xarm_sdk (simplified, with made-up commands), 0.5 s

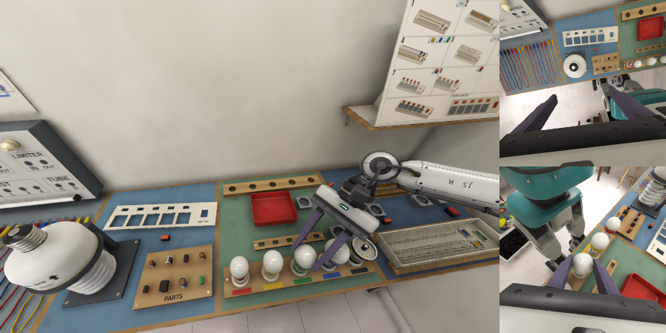R 295 -161 108, -35 54 -77, 84 54 0, 51. L 268 350 450, 0 0 -100, 0 -100 0, 128. Base. Head -6 43. Camera 153 -8 549, 73 -7 -68, -10 -99 0
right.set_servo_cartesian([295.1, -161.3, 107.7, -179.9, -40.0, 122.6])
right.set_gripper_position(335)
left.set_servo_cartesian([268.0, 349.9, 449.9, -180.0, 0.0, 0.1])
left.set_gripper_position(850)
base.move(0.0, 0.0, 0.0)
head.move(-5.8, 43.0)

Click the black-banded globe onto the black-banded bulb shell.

right.set_servo_cartesian([295.0, -161.9, 114.4, -179.8, -40.0, 122.4])
right.set_gripper_position(408)
left.set_servo_cartesian([267.5, 350.4, 449.8, -180.0, 0.0, 0.1])
base.move(-0.1, 0.0, 0.0)
